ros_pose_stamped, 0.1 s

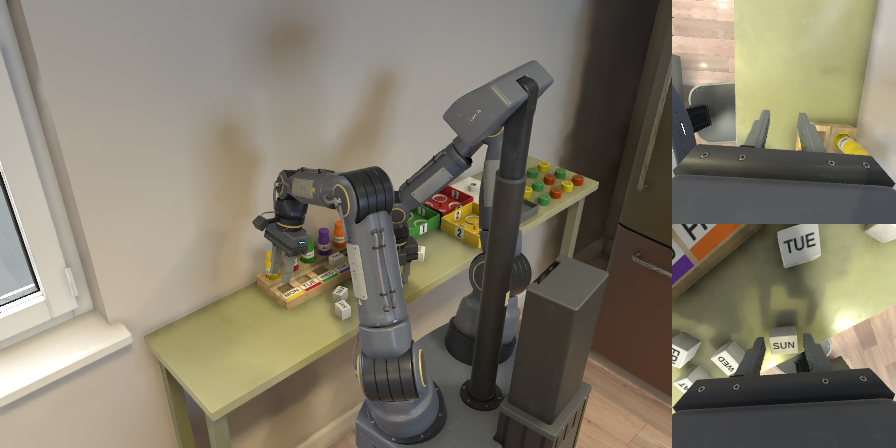R 348 -185 33, 0 0 -100, -57 -82 0, 51. L 467 106 163, 4 26 -96, 99 -16 0, 37. Camera -459 908 1053, 58 -62 -53, -74 -67 -2
right_pose: {position: {x: 0.3477, y: -0.1845, z: 0.0327}, orientation: {x: 0.954, y: -0.299, z: -0.002, w: 0.001}}
right_gripper: {position: 0.0507}
left_pose: {position: {x: 0.4668, y: 0.1061, z: 0.1633}, orientation: {x: -0.755, y: -0.642, z: -0.100, w: 0.087}}
left_gripper: {position: 0.0369}

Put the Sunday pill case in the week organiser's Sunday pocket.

right_pose: {position: {x: 0.3479, y: -0.1843, z: 0.0261}, orientation: {x: 0.954, y: -0.299, z: 0.000, w: 0.001}}
right_gripper: {position: 0.0317}
left_pose: {position: {x: 0.4670, y: 0.1062, z: 0.1633}, orientation: {x: -0.755, y: -0.642, z: -0.100, w: 0.087}}
